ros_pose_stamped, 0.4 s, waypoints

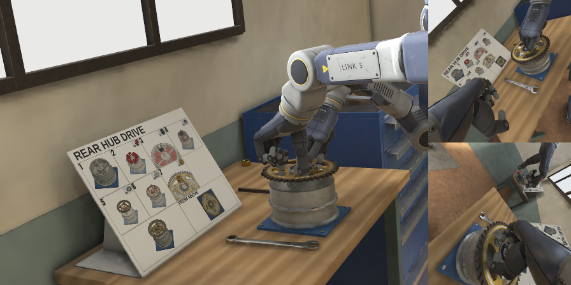R 389 -52 131, 27 -7 -96, 25 97 0, 13, tips 17 27 106, 17 68 108, 7 43 74, -10 41 66, -21 39 59. L 392 221 203, 0 0 -100, -76 65 0, 15, tips 18 -26 106, 17 -68 108, 6 -43 74, -10 -40 66, -21 -39 60. Base. Camera 171 1263 544, 32 -92 -24, -95 -29 -12
right_pose: {position: {x: 0.3893, y: -0.0518, z: 0.1310}, orientation: {x: 0.123, y: 0.982, z: -0.017, w: 0.139}}
right_gripper: {position: 0.0131}
right_thumb: {thumb_x: 0.0174, thumb_y: 0.0273, thumb_z: 0.1062}
right_index: {index_x: 0.0172, index_y: 0.0676, index_z: 0.1077}
right_middle: {middle_x: 0.0065, middle_y: 0.0431, middle_z: 0.0739}
right_ring: {ring_x: -0.0098, ring_y: 0.0405, ring_z: 0.0658}
right_little: {little_x: -0.0214, little_y: 0.0389, little_z: 0.0595}
left_pose: {position: {x: 0.3920, y: 0.2207, z: 0.2026}, orientation: {x: 0.420, y: -0.908, z: 0.001, w: 0.000}}
left_gripper: {position: 0.0147}
left_thumb: {thumb_x: 0.0176, thumb_y: -0.0259, thumb_z: 0.1062}
left_index: {index_x: 0.0171, index_y: -0.0681, index_z: 0.1075}
left_middle: {middle_x: 0.0058, middle_y: -0.0431, middle_z: 0.0742}
left_ring: {ring_x: -0.0099, ring_y: -0.0399, ring_z: 0.0659}
left_little: {little_x: -0.0212, little_y: -0.0389, little_z: 0.0597}
base: {forward: 0.0000, left: 0.0000, turn_left: 0.000}

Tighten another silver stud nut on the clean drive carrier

right_pose: {position: {x: 0.3724, y: -0.0284, z: 0.1299}, orientation: {x: 0.124, y: 0.983, z: -0.017, w: 0.137}}
right_gripper: {position: 0.0125}
right_thumb: {thumb_x: 0.0173, thumb_y: 0.0274, thumb_z: 0.1065}
right_index: {index_x: 0.0170, index_y: 0.0668, index_z: 0.1082}
right_middle: {middle_x: 0.0066, middle_y: 0.0432, middle_z: 0.0739}
right_ring: {ring_x: -0.0099, ring_y: 0.0402, ring_z: 0.0652}
right_little: {little_x: -0.0215, little_y: 0.0390, little_z: 0.0596}
left_pose: {position: {x: 0.3936, y: 0.2196, z: 0.2021}, orientation: {x: 0.420, y: -0.908, z: 0.000, w: 0.000}}
left_gripper: {position: 0.0149}
left_thumb: {thumb_x: 0.0182, thumb_y: -0.0260, thumb_z: 0.1063}
left_index: {index_x: 0.0170, index_y: -0.0680, index_z: 0.1073}
left_middle: {middle_x: 0.0058, middle_y: -0.0433, middle_z: 0.0745}
left_ring: {ring_x: -0.0099, ring_y: -0.0399, ring_z: 0.0658}
left_little: {little_x: -0.0209, little_y: -0.0388, little_z: 0.0598}
base: {forward: 0.0004, left: -0.0002, turn_left: -0.001}
